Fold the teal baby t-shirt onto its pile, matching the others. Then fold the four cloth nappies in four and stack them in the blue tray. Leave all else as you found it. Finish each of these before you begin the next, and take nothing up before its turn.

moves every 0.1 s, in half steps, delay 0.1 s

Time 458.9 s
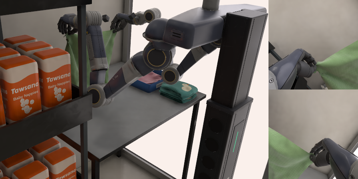C525 R479604639448583520439448560000t516543623i522557626m504555624r488552622l472554609e555643595 L430597590465583543553556436000t515455621i521442625m504444624r487447622l472445609e473637516

R496484498508504499500 L494508497
hold
R502496500502500500500 L502500500
hold
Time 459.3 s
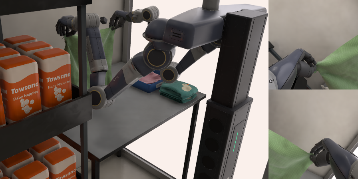C525 R477601639449582526440445558000t516543623i522557626m504555624r488552622l472554609e553641595 L428599590465583543553556436000t515455621i521442625m504444624r487447622l472445609e474638515

hold
hold
hold
hold
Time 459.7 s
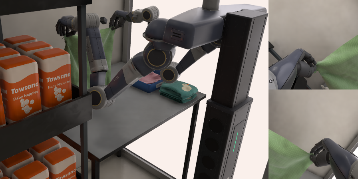C525 R477601639449582526440445558000t516543623i522557626m504555624r488552622l472554609e553641595 L428599590465583543553556436000t515455621i521442625m504444624r487447622l472445609e474638515

L504496500
hold
hold
hold
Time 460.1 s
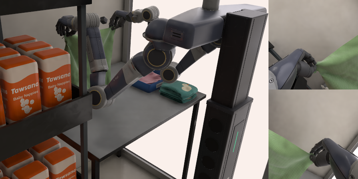C525 R477601639449582526440445558000t516543623i522557626m504555624r488552622l472554609e553641595 L428599590465583543553556436000t515455621i521442625m504444624r487447622l472445609e474638515

L504498498
R497500508 L499502508
R485504527502502498500 L487506529
R480506538504504496500 L480512540e495492510
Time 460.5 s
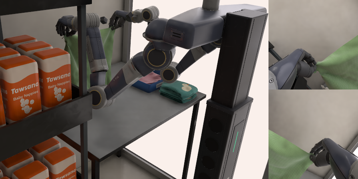C525 R477601640449582526440445558000t516543623i522557626m504555624r488552622l472554609e553641595 L428599590465583543553556436000t515455621i521442625m504444624r487447622l472445609e474638515

R483510532504502496500 L485516535
R492514517 L494518520
R504518502500500500500 L506520503500500500500
R513524489498500498500 L513526489
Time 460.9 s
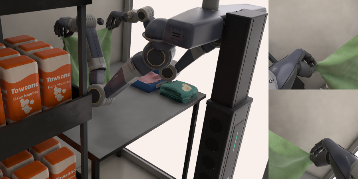C525 R472603646452583529440445557000t516543623i522557626m504555624r488552622l472554609e553640597 L424603598465583543553556436000t515455621i521442625m504444624r487447622l472445609e474638517

R520530480498500496500 L520530480498500498500
R526534476496500496500 L524532476496500496500
R529534475496500496500 L528532477494500495500
R527532474496500496500 L529532475494500497500
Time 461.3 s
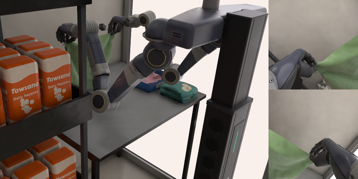C525 R476610643454584528438447558000t516543623i522557626m504555624r488552622l472554609e557644595 L428609594466584542554554435000t515455621i521442625m504444624r487447622l472445609e479643514

R527530472496500496500 L529530475494500497500
R529528473496498496500 L529528473494500495500
R529526473496498496500 L529526473
R529526471496500496500 L529526471496500498500
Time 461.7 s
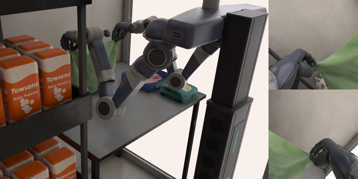C525 R482617637456586525436451559000t516543623i522557626m504555624r488552622l472554609e563649591 L433616588468587538555550433000t515455621i521442625m504444624r487447622l472445609e485648511

R531526469496500496500 L531524471494500495500
R533526469496500498500 L533524471
R533526471496500496500 L533524469496500498500
R531526471496500496500 L531526469494500495500
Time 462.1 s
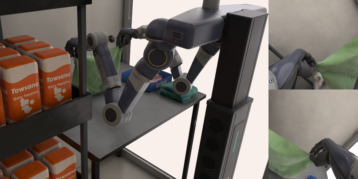C525 R488623631458588523435454560000t516543623i522557626m504555624r488552622l472554609e570653588 L440622582471588536556547432000t515455621i521442625m504444624r487447622l472445609e493652507

R531524469496498496500 L531526469494502495500
R531526469496498496500 L531526471496502498500
R531528471494500495500 L531528471494500497500
R531530471494500495500 L531528471494500495500
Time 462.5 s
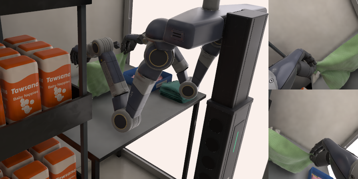C525 R495629624461590521433457561000t516543623i522557626m504555624r488552622l472554609e577657585 L447628575473590534557543430000t515455621i521442625m504444624r487447622l472445609e502656504

R529530473496500496500 L531528473494500495500
R527528472496500496500 L529530473494500495500
R527530472496498496500 L529530473
R529532473497498494500 L527530472496500498500
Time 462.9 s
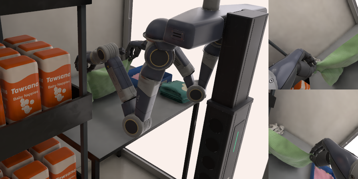C525 R501636618464592518432461562000t516543623i522557626m504555624r488552622l472554609e586659582 L453635569476592530558538428000t515455621i521442625m504444624r487447622l472445609e513659502

R529532473495500493500 L527532474494500495500
R527532472494500495500 L527532474492500495500
R527532474496500496500 L527532472494500495500
R527532474496498496500 L527532472494500495500
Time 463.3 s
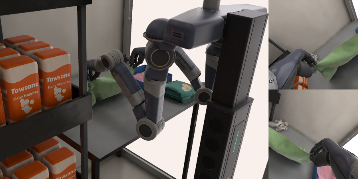C525 R507643612468594514430466563000t516544623i522557626m504555624r488552622l472554609e596660579 L459642564478594527559534427000t515455621i521442625m504444624r487447622l472445609e526661501

R527532474494498495500 L529534475494500495500
R527534472494500495500 L529534475494500495500
R527534474497500494500 L527534474494500495500
R527534474497498494500 L525534474494500495500
